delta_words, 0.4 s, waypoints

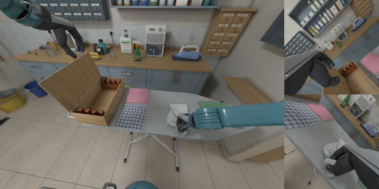R 205 482 243, 0 98 -18, 2 18 98, 0, tips 16 42 123, 21 56 124, 4 55 124. L -256 131 389, 3 98 20, -9 20 -98, 36, tips 15 -21 124, 21 -72 126, 4 -72 125. Base. Head 6 43. Camera 1397, 0 68 73, 100 0 0

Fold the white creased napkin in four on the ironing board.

R down 7 near 8 tipnear 1t501512495i499490496m500496498 L right 0 open 1t501499500i500500500m500500500
